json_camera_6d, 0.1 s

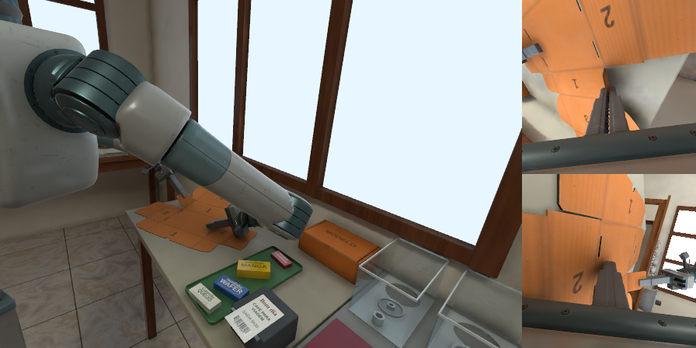R -214 217 1045, -85 24 47, -32 -94 -12, 0. L -380 107 1220, 55 82 16, -69 34 64, 3. Base. Camera 556, 7 -95 -31
{"right": {"position": [-0.214, 0.217, 1.045], "rotation": [-0.412, 0.250, -0.876, -0.323, -0.939, -0.116], "gripper": 0.000}, "left": {"position": [-0.380, 0.107, 1.220], "rotation": [-0.472, 0.464, -0.749, -0.687, 0.338, 0.643], "gripper": 0.003}, "base": [0.000, 0.000, 0.000]}

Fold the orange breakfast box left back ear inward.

{"right": {"position": [-0.216, 0.235, 1.051], "rotation": [-0.419, 0.247, -0.874, -0.361, -0.928, -0.089], "gripper": 0.000}, "left": {"position": [-0.388, 0.107, 1.205], "rotation": [-0.598, 0.538, -0.594, -0.574, 0.230, 0.786], "gripper": 0.000}, "base": [0.000, 0.000, 0.000]}
